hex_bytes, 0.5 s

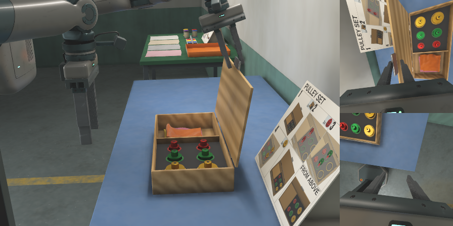R -194 321 808, 0 100 1, 2 1 -100, 77. L 193 258 1186, 30 95 1, -95 30 -1, 29. Base. Camera 1379, -1 33 94, 100 4 0

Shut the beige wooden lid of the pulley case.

8008008008008008006638018377E58237F4800C5E800800800
